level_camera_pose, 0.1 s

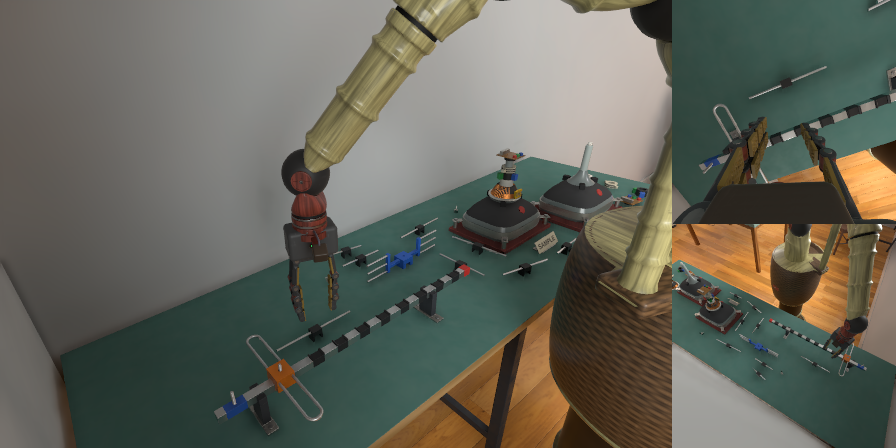R -67 514 638, -1 100 -1, 95 1 30, 54. Base. Camera 1432, -2 47 88, 100 5 0
R483628409499600499595501530054 B500500500

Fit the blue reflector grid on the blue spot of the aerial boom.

R491628421499600500599501516054
